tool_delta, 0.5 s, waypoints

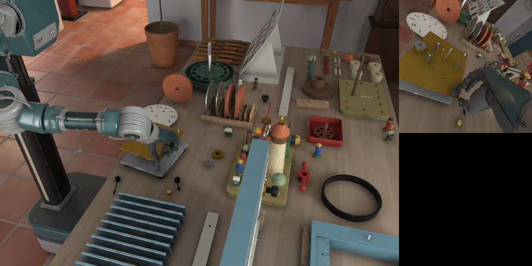R -130 725 809, 0 100 0, 59 1 80, 21, tips 15 29 124, 24 65 126, 6 64 125, -10 40 66, -22 39 59. Base. Camera 1622, -1 62 79, 100 2 0

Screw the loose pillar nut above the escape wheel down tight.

R522498502500500499508t500496500i500504500m500504500r500500500l500501499 B500500500
